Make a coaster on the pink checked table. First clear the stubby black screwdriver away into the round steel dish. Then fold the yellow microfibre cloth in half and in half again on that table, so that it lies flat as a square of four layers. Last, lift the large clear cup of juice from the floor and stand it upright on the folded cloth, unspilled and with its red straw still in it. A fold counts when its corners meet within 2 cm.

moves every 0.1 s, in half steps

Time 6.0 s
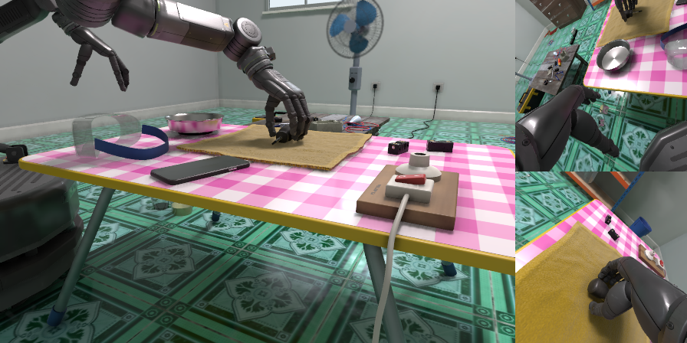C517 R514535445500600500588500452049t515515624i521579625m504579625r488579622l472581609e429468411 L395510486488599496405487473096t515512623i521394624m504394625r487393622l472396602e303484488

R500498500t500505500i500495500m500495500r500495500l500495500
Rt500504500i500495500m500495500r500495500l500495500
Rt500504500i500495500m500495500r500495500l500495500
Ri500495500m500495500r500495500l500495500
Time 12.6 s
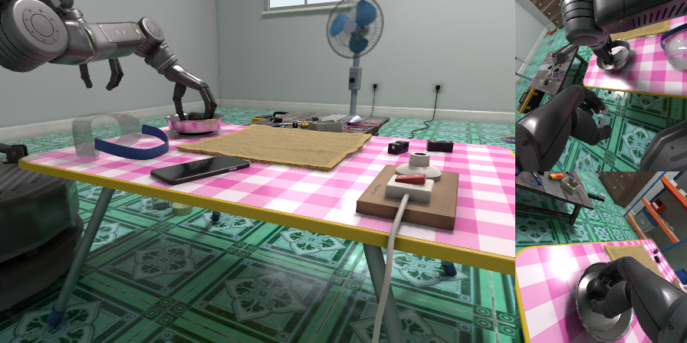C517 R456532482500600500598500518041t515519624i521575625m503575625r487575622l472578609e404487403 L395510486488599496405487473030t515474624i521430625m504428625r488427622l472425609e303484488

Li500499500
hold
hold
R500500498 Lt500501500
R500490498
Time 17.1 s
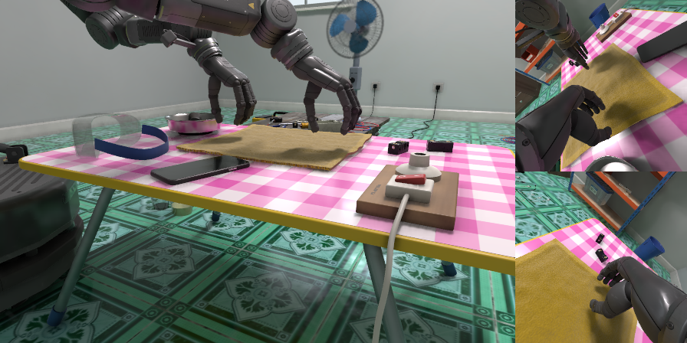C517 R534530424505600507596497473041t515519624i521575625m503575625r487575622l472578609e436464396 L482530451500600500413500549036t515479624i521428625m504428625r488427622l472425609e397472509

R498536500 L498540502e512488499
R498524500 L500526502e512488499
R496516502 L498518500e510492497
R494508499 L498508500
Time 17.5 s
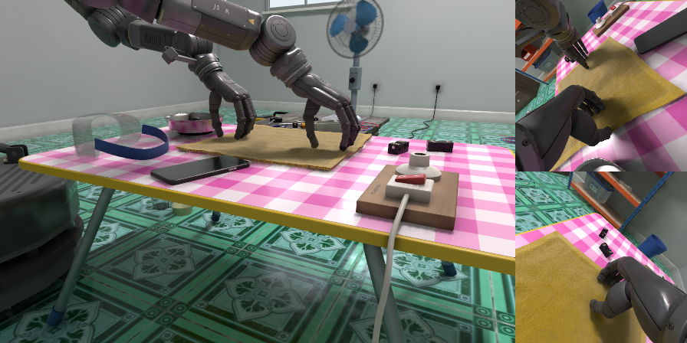C517 R534537424506600507596496473041t515519624i521575625m503575625r487575622l472578609e437462400 L482537452500600500413500549036t515479624i521428625m504428625r488427622l472425609e399471509

Lm500499500
Rm501500500
hold
Lt501499500i500499500
R496500500500500502500
R496500500500500504500 L498502502t501499501i500499501
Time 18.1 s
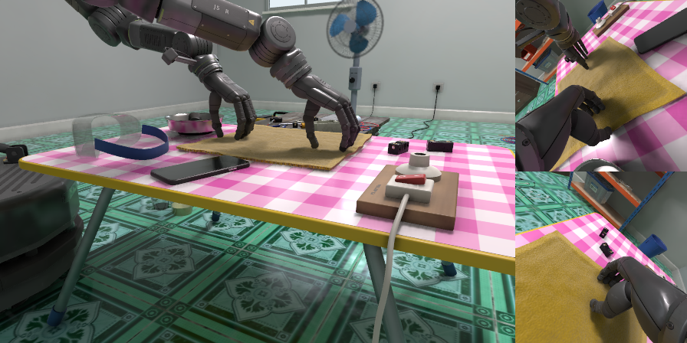C517 R534537424506600507596497473041t515519624i521575625m504575625r487575622l472578609e438461401 L482537452501600500413501549036t515479624i521428625m504428625r488427622l472425609e399470509

R496502500502500504500 L498504502
Rt500499501
Rm500500501 L496504500500500502500t501499500m500498501
Li500498500
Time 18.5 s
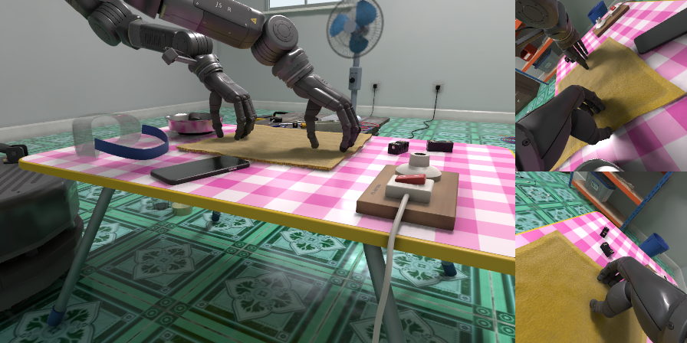C517 R534537424504600508596498473041t515519625i521574625m504575625r487575622l472578609e439459402 L482537452500600500413500549035t515479625i521429626m504428625r488427622l472425609e399470509

Ri500501500
hold
Rm500501500 Li501498500
Rt500504500i500497500m500497500r500497500l500497500 Lt501495499i500502500m500502500r500503500l500502500
Rt500506500i500495500m500495500r500495500l500495500 Lt500493499i500505500m500505500r500505500l500504500
R494500499i500495500r500495500l500495500 Lt500494500r500505500l500504500
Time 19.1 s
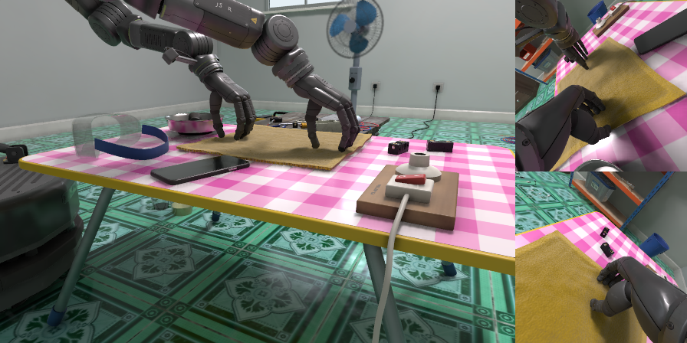C517 R534537424504600508596498473036t515521625i521571625m504571625r487571622l472574609e439459402 L482537451500600500413500549028t515474624i521431626m504431625r488431622l472428609e399470509

Rt500507499i500495500m500495500r500495500l501495500 L496504502i500505500m500505500r500505500l500505500
Rt501507499i500495500m500495500r500495500l501495500 Lt500497500i500506500m500505500r500505500l500505500
Rt500507499i500495500m500495500r500495500l500495500 Lt500495500i500506500m500505500r500505500l500505500
R496502498t500502500i500495500m500495500r500495500l500495500 L496506504t500495500i500507500m500506500r500505500l500506500
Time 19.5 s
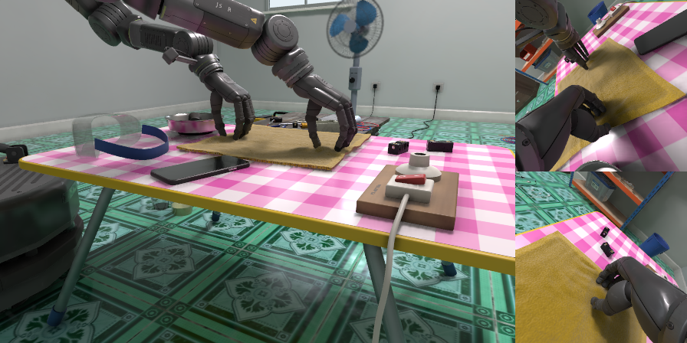C517 R534537424504600508596499473027t515523625i521565625m504565625r487565622l472568609e439459402 L482536451501600499413501549021t515470625i521434626m504435626r488437622l472434610e399470509

Ri500495500m500495500r500495500l500495500 Lt500495500i500508499m500506499r500505500l500506500
Ri500494500r500494500l500495500 Lt500495500i500509499m500507499r500505500l500506500
Ri500494500m500496500r500494500l500495500 Lt500495500i500504499m500506499r500505500l500506500
Ri500494499m500496500r500494500l500495500 Lt500494500m500506500r500505500l500506500
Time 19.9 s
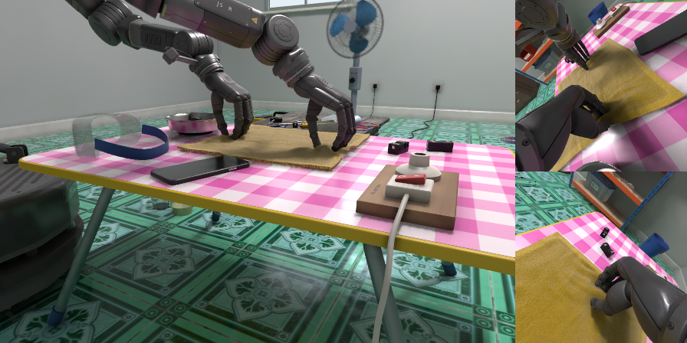C517 R534537424504600508596498473022t515522625i521559626m504560625r487558622l472561609e439459403 L482536451501600499413501549011t515465625i521437626m504441626r488444622l472442610e399470509

Ri500494499m500496500r500494500l500495500 Lt500494500m500506500r500505500l501506500
Ri500495500m500496500r500494500l500495500 L494508503t500494499m500506499r500506500l501506500
Ri500496500m500496500r500494500l500495500 Lt500492499m500502499r500506500l500506499
Ri500495500m500496500r500494499l500494500 Lt500491499r500505500
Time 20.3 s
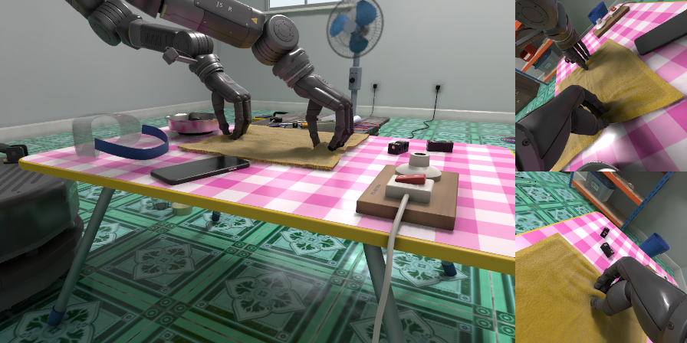C517 R534537424504600508596499473016t515522625i521553625m504554625r487551622l472555609e439459403 L482536451501600499413501549006t515460625i521438626m504442626r487451622l472450609e399470508

Ri500495499m500496500r500495499l500494500 Lt501492497i500506498m500504498r500498500l500497500
Ri500495499m500496500 Lt502482492i499512496m500508497
Ri500496499m500496500 L493506505t504472486i499518494m501511496
R492504497m500496501l501499500 L493506505t504471485i499518493m501512495
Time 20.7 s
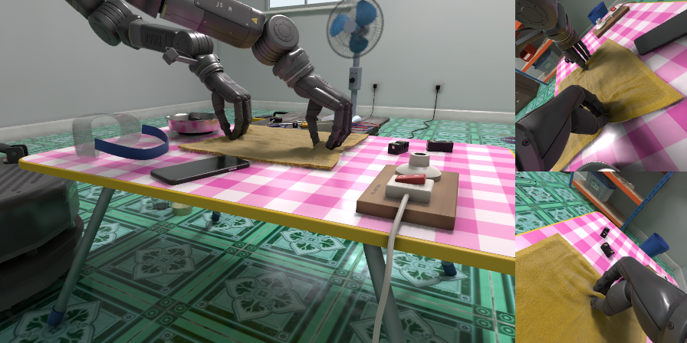C517 R534537424504600508596499473011t515522625i521547625m504549625r487547621l472549609e439459403 L482536451501600499413501549000t515456624i521440626m504442626r487448622l472446609e399470508

Rt500508499i500501500m500501500
Rt501520496i499495498m500499499 L494508503
R494502497t503532491i498490496m500496498
R494502495498500500500t504538486i498485493m500493497
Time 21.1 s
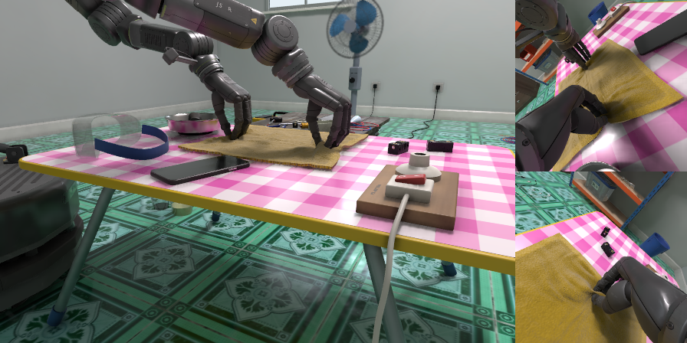C517 R534537425503600508596499473002t515529624i519546624m504547624r487547621l473549609e439459403 L482537451501600499413501549000t515456624i521440625m504442626r487448622l472446609e399470508

Ri499485493 L493508505
R496502496t504534486m501494497
Ri498485492m501494497
Rt503535486
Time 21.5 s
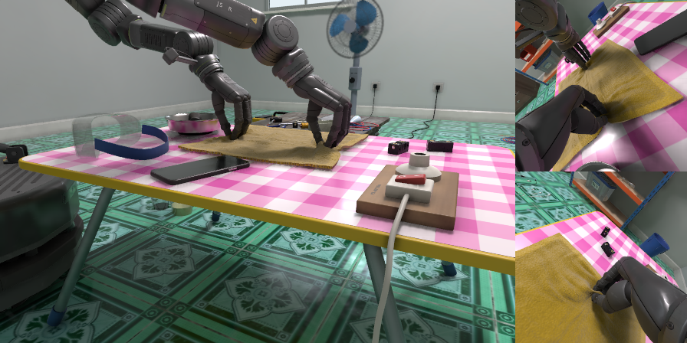C517 R534537424503600508596499473000t516531624i521546624m504545623r487547621l473549609e439458403 L482537451501600499413501549000t515456624i521440625m504442626r487448622l472446609e399470508

Rm501494497
Rm501493497
hold
hold
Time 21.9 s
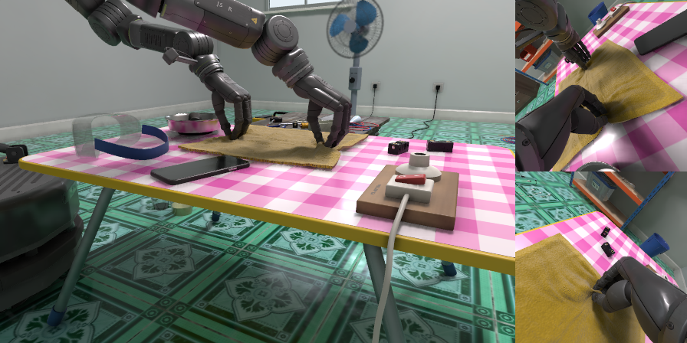C517 R534537424503600508596499473000t516531624i522547624m503544624r487547621l473549609e439458403 L482537451501600499413501549000t515456624i521440625m504442626r487448622l472446609e399470508

R494486495500500500500 L493494505
R492470495 L493478505
R492446495498500500500 L496454504
R494426497498500500500 L498434502
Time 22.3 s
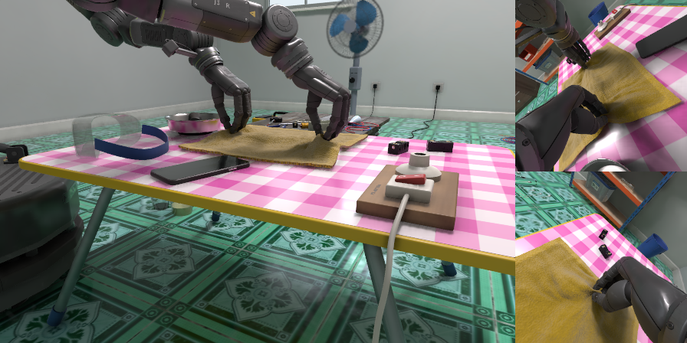C517 R533531424503600507596499473000t516532624i522547625m503544624r487547621l473549609e437463397 L482531451500600500413500549000t515456624i521440625m504442626r487448622l472446609e399470511

R492430497498500502500 L498438502
R494448499 L498454500
R496474500 L498476500
R498488500
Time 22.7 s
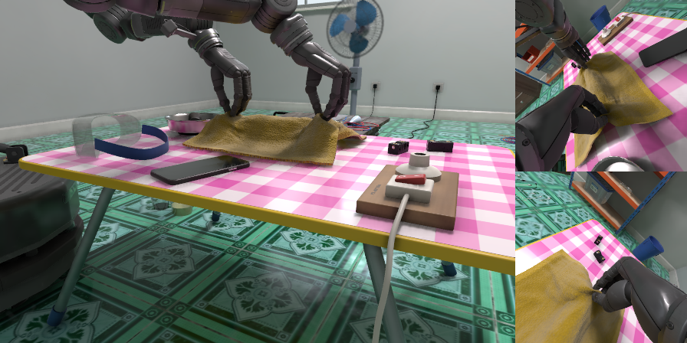C517 R532523424502600507596500473000t516532624i522547625m503545624r487547621l473549609e436464393 L482523451500600500413500549000t515456624i521440625m504443626r487448622l472446609e400468513

L498498502
hold
hold
R496486498 L496488500
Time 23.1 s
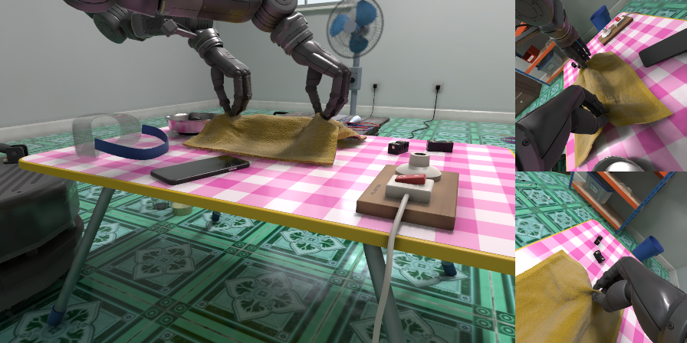C517 R532522424502600507596500473000t516532624i522547625m503545624r487547621l473549609e436464393 L482523451500600500413500549000t515456624i521440625m504443626r487448622l472446609e400468513

R494472495 L496476498
R493450493498502500500 L497454494500502500500
R491432489 L495438491500504500500
R485420484498504502500 L491426485500506500500e517476510
